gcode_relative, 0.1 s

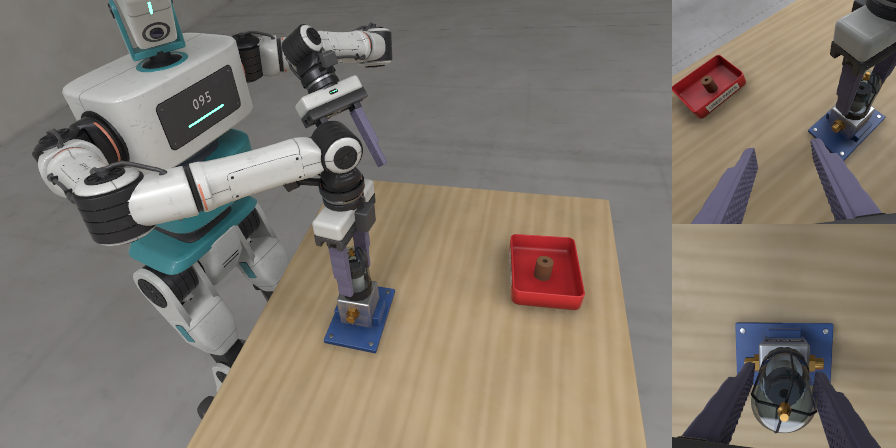R 528 -97 117, 0 0 -100, -10 100 0, 63. L 463 78 219, 60 -24 -77, -37 -93 0, 58. Base. Camera 875 -568 713, -48 61 -63, 84 53 -13

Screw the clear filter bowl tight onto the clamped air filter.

T1 G91 G1 X0.0 Y0.0 Z0.0 A0.0 B0.0 C12.8 S62.7
